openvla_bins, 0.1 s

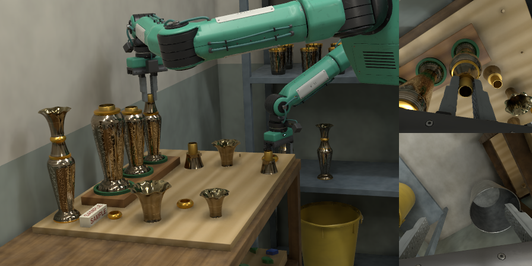R 279 107 2208, 6 97 24, -67 21 -71, 110. L -148 -107 1874, 5 97 24, 87 -16 47, 19. Base. Camera 1394, -6 -97 -24

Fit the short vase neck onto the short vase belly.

128 128 128 128 128 128 255 128 128 128 128 128 128 1 128 128 128
